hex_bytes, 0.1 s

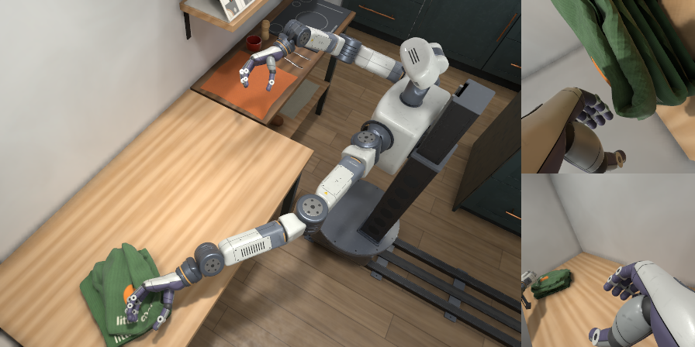R 44 806 891, -12 57 -81, -99 -12 6, 57, tips 15 10 125, 21 82 125, 4 83 125, -12 83 122, -28 85 109. L -231 998 203, -30 24 -93, 95 -4 -31, 47, tips 15 -16 125, 21 -77 125, 4 -77 125, -12 -79 122, -27 -81 109. Base. Camera 1917, 6 83 56, 100 -7 0

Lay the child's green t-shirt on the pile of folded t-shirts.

8008008008008008006628008008008008008008008008008008008008008008007BA80C7CD800800800832800800800800800800800800800800800800800800800800800800
